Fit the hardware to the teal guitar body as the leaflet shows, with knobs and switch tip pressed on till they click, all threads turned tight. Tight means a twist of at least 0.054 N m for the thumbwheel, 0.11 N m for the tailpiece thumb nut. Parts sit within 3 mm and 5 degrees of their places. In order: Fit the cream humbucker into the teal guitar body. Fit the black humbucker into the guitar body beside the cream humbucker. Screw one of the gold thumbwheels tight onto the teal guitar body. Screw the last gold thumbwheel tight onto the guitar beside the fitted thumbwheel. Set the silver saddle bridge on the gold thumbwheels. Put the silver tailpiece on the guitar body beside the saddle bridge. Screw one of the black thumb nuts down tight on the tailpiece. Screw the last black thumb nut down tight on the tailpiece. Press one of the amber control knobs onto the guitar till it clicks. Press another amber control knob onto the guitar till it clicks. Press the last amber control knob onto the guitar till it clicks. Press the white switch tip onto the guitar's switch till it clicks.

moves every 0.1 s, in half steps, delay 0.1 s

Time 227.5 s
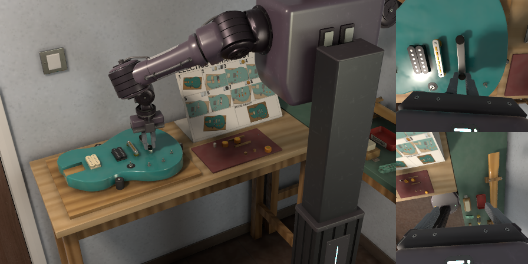C531 R622658667500600500593500537110e677569620 L448736614500600500597500525017e449636546

L501498499500598500500
L501498499500608500500e494484508
L501498499500610500500
L501498499500610500500
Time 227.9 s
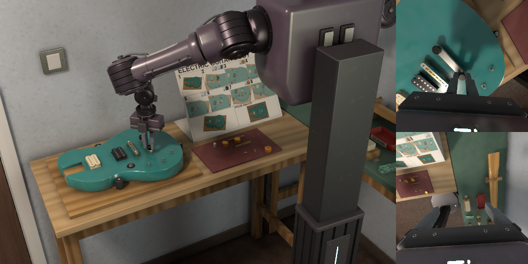C531 R622658667500600500593500537110e677569620 L448736614500600500591500458017e448634547

L503498497500610500500
L503498497500608500500
L503498497500608500500
L503498497500610500500
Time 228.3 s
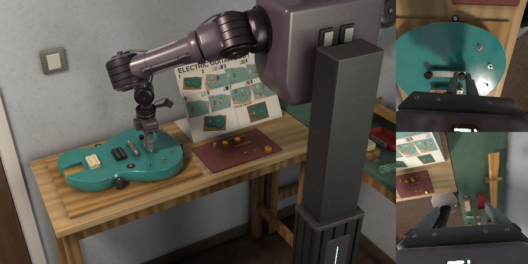C531 R622658667500600500593500537110e677569620 L448736614500600500520500402017e447631548

L503498497500610500500
L503498497500608500500e497486514
L503498497500608500500
L503498497500610500500
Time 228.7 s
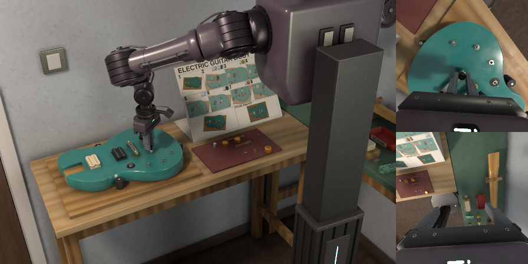C531 R622658667500600500593500537110e677569620 L448736614500600500450500414017e446629549

L503498497500610500500
L503498497500608500500
L503498497500608500500
L503498497500610500500
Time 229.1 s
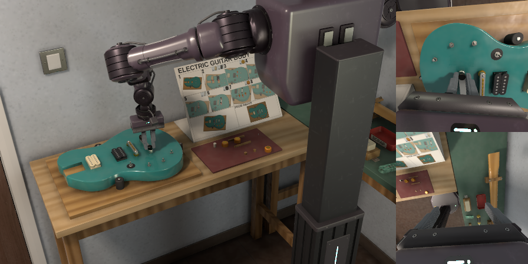C531 R622658667500600500593500537110e677569620 L448736614500600500401500490017e446626551

L503498497500610500500
L503498497500610500500e498486516
L503498497501608501500
L503498497501608501500
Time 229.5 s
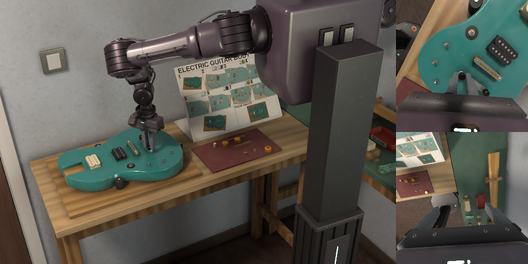C531 R622658667500600500593500537110e677570620 L448736614500600500426500567017e445623553

L503498497500584500500
L503498497500542500500
hold
hold
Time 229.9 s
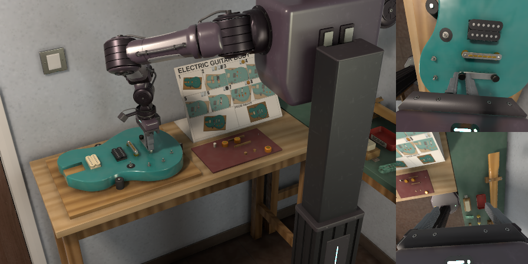C531 R622658667500600500593500537110e677570620 L448736614500600500457500590017e445622553

L503498497500498500510
L503498497500498500508
hold
hold
L501498499500492500500
